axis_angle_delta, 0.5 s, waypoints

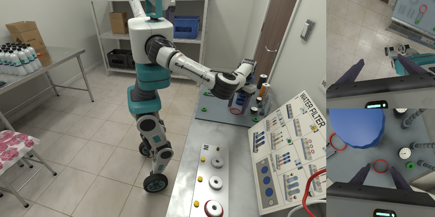R 478 -279 35, -1 0 -100, 37 -93 0, 77. L 224 298 377, 0 0 -100, 0 -100 0, 128. Base. Camera -80 -976 633, 15 79 -59, 98 -20 -3

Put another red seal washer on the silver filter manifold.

right position: 0.0 0.0 -1.3; rotation: 0.02 -1.00 -0.02 0.1; gripper: 3.7
left position: 0.0 0.0 0.0
base: 0.0 0.0 0.0
